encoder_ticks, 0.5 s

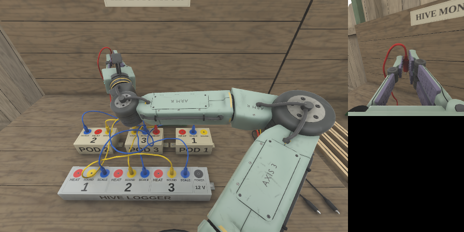R joints 50 108 -82 134 2 -62 -72, 765 209 315, 90 39 19, 41 -91 -8, 11. Torso joints 612. Base. Head 0 40. Camera 241 0 502, 77 0 -64, 0 -100 0
2620,3275,1120,3567,2076,1339,1229,11,612,0,0,2048,2048,2504

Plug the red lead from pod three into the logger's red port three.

2583,3275,1126,3567,2131,1277,1192,0,612,0,0,2048,2048,2504
